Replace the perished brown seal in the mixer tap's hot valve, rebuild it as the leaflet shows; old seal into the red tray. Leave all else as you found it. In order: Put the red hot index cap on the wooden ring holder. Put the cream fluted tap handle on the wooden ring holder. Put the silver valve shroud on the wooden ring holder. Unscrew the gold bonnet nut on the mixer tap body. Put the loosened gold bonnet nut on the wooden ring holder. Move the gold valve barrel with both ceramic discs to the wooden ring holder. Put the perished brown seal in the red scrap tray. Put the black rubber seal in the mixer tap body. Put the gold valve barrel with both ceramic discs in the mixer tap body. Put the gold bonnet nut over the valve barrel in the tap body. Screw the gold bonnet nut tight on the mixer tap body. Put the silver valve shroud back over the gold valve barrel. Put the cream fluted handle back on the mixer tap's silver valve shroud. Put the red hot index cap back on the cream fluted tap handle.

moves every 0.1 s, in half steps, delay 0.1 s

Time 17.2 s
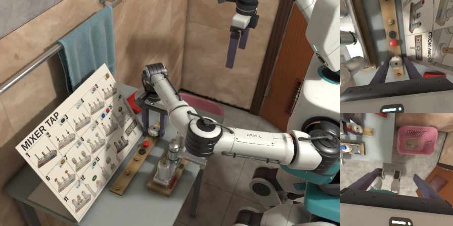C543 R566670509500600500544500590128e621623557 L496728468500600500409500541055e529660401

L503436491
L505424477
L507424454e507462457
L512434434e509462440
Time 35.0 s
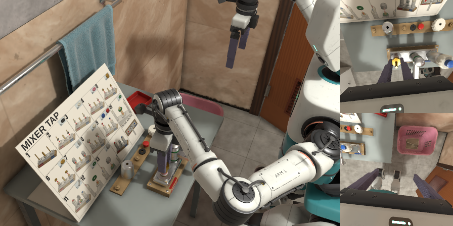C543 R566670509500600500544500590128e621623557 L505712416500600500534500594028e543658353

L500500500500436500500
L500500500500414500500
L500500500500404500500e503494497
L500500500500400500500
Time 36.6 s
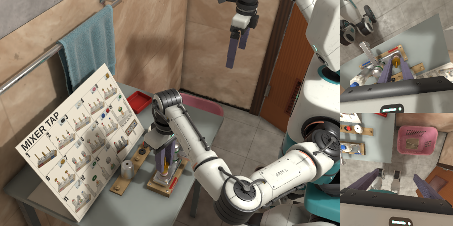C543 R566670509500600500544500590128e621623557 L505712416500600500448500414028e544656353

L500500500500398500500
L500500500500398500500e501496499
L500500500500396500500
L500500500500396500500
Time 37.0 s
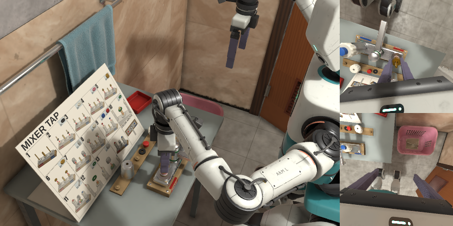C543 R566670509500600500544500590128e621623557 L505712416500600500523500403028e544656353

L500500500500398500500e500492503
L500500500500398500500
L500500500500396500500
L500500500500396500500
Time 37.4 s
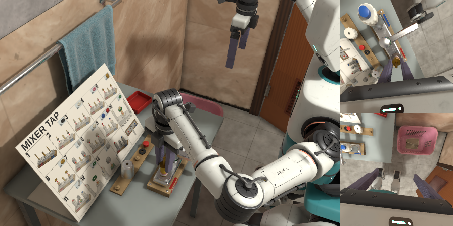C543 R566670509500600500544500590128e621623557 L505712416500600500585500448028e544655353

L500500500500400500500
L500500500500410500500e503496497
L500500500500426500514
L500500500500458500500
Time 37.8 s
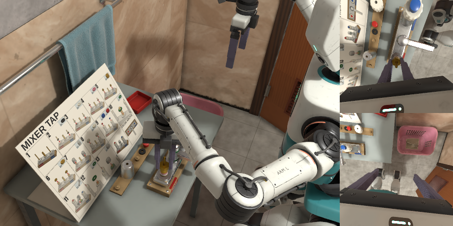C543 R566670509500600500544500590128e621623557 L505712416500600500599500512028e544654353

L500500500500486500500
hold
hold
hold
L500500500500506500500
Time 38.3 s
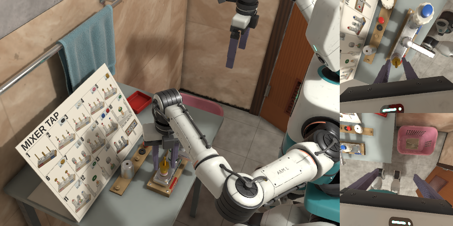C543 R566670509500600500544500590128e621623557 L505712416500600500598500518042e544655353

L500500500500530500500
L500500500500560500500
L500502500500582500500e500498500
L500502500500596500500
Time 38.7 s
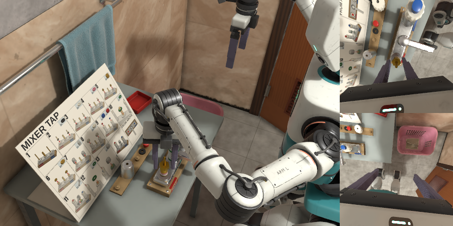C543 R566670509500600500544500590128e621623557 L505712416500600500598500478042e544655353

L500500500500602500500
L500500500500604500500
L500498500500602500500
L500500500500602500500e501500499
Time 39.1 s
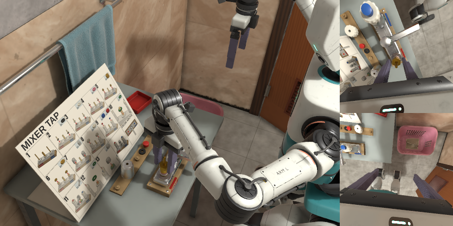C543 R566670509500600500544500590128e621623557 L505712416500600500554500416042e544656353

L500500500500604500500
L500500500500604500500
L500500500500602500500e500500500
L500500500500602500500
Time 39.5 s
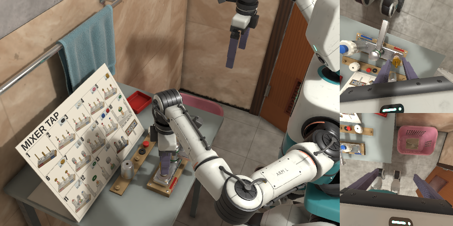C543 R566670509500600500544500590128e621623557 L505712416500600501489501401042e544656353

L500500500499602501500
L500500500499602501500
L500500500500604500500e500500500
L500500500500604500500
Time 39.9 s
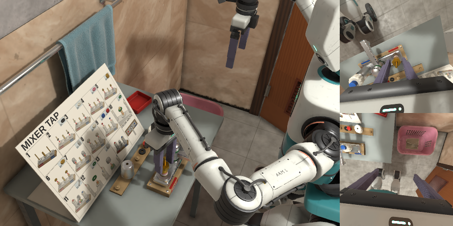C543 R566670509500600500544500590128e621623557 L505712416500600500416500445042e544657353

L500500500500602500500
L500500500500602500500
L500500500499602501500e500498500
L500500500499602501500
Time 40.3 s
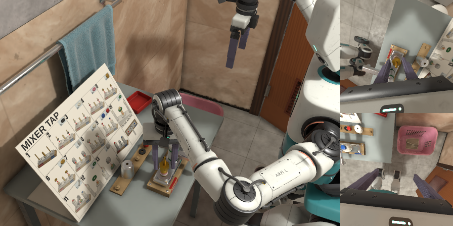C543 R566670509500600500544500590128e621623557 L506712416500600500402500520042e544657353

L499500501500604500500
L500500500500604500500
L500500500500602500500e501498499
L500500500500602500500
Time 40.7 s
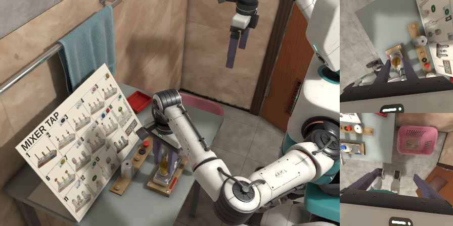C543 R566670509500600500544500590128e621623557 L505712416500600500437500578042e544658353

L500500500500602500500
L499500499500600500500
L499500499500590500500
L500500500500574500500e501498499
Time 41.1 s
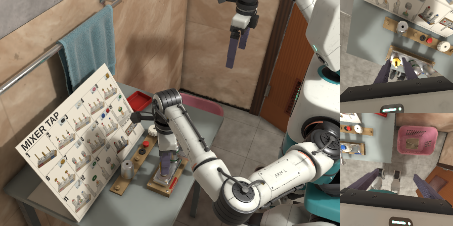C543 R566670509500600500544500590128e621623557 L505712416500600500515500599042e543659353

L501500501500542500500
L500500500500514500500
L500500500
L500500500500500500460
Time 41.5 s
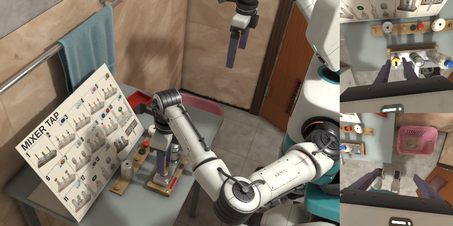C543 R566670509500600500544500590128e621623557 L505712416500600500534500594042e543658353

L500500500500500500460
L500500500500498500460
hold
L500500500500500500472
hold
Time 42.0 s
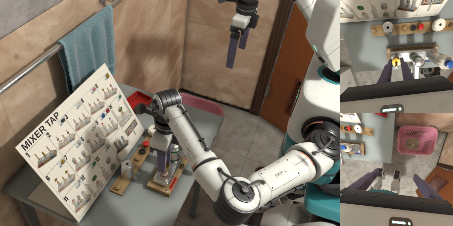C543 R566670509500600500544500590128e621623557 L505712416500600500533500594028e543658353

hold
hold
L500500500500470500500
L500500500500438500500
L500500500500416500500
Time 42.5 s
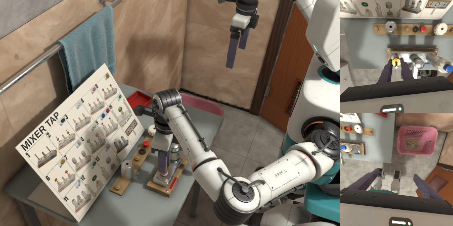C543 R566670509500600500544500590128e621623557 L505712416500600500503500600028e543658353

L500500500501404501500e503496497
L500500500501398501500
L500500500500396500500
L500500500500396500500e503494497
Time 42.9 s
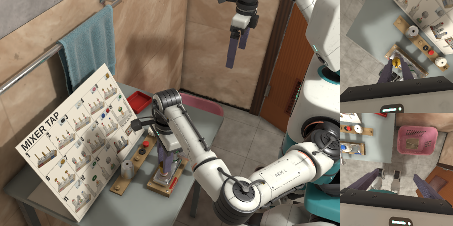C543 R566670509500600500544500590128e621623557 L505712416500600500432500574028e543658353

L500500500500398500500
L500500500500398500500
L500500500500396500500
L500500500500396500500
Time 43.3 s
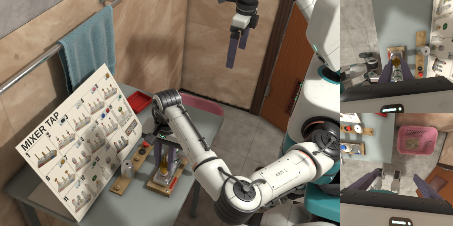C543 R566670509500600500544500590128e621623557 L505712416500600500401500514028e544657353

L500500500500398500500e503494497
L499500501500398500500
L499500501500396500500
L499500501500396500500
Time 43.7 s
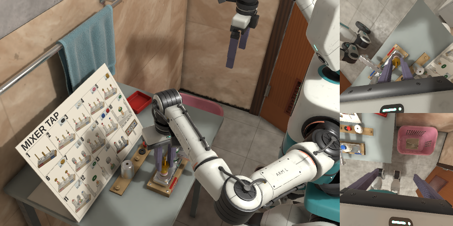C543 R566670509500600500544500590128e621623557 L506712416500600500426500433028e544657353

L500500500500398500500e500492503
L500500500500398500500
L499500501500398500500
L499500501500398500500
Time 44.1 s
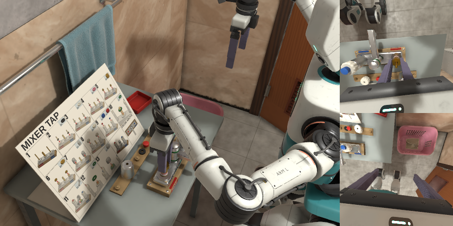C543 R566670509500600500544500590128e621623557 L506712416500600500484500401028e544656353

L499500501500396500500
L500500500500396500500e501490501
L500500500500398500500
L500500500500398500500
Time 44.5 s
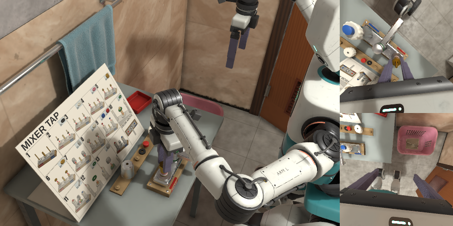C543 R566670509500600500544500590128e621623557 L506712416500600500566500425028e544655353

L500500500500396500500
L500500500500396500500
L500500500500400500500e500496500
L500500500500410500500
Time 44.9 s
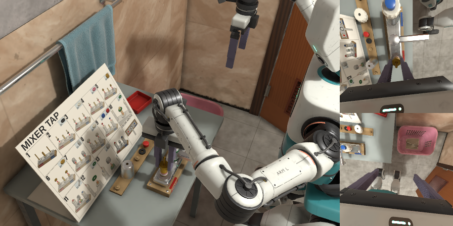C543 R566670509500600500544500590128e621623557 L505712417500600500600500492028e544655353

L500500500500426500514
L500500500500458500500
L500500500500486500500
hold
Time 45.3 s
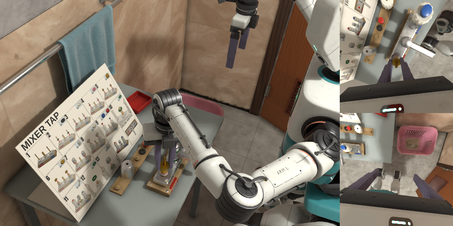C543 R566670509500600500544500590128e621623557 L505712417500600500598500518036e544655353

hold
hold
L500500500500506500500
L500500500500532500500
